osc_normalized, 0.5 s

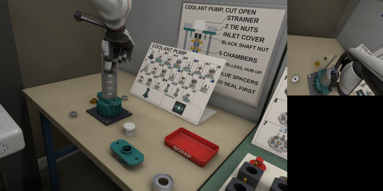R 535 -81 194, -6 6 -100, 77 64 0, 14, tips 24 41 155, 25 91 157, 9 62 104, -14 60 90, -31 57 80. Base. Camera 46 -711 457, 68 61 -41, 69 -72 7

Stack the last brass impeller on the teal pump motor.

[0.018, 0.017, 0.368, -0.011, 0.007, -0.014, 0.80, 0.000, 0.000, 0.000, 0.000, 0.000, 0.000, 0.000, 0.000, 0.000, 0.001, -0.010, 0.016, 0.003, -0.002, 0.024, 0.000, 0.000, 0.000]
